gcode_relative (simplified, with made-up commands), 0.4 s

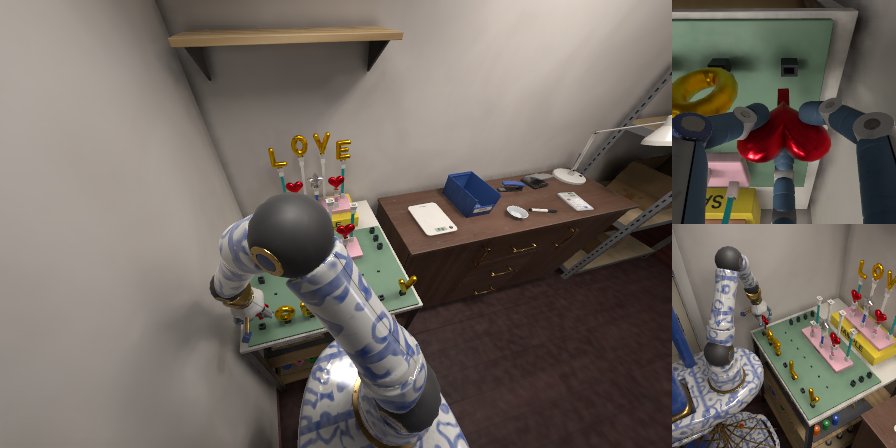R 370 299 123, 18 0 -98, 50 86 9, 31, tips 0 -22 145, 21 11 145, -22 13 145. Base. Head -14 45. Camera 19 132 814, 68 -17 -71, -24 -97 0

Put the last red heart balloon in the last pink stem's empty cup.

G91 G1 X65.9 Y-51.5 Z40.4 A0.0 B-0.7 C0.1 S16.1
M100 (thumb) 0.0 -0.8 0.5
M100 (index) -0.7 2.5 1.5
M100 (middle) 0.9 -1.2 0.4
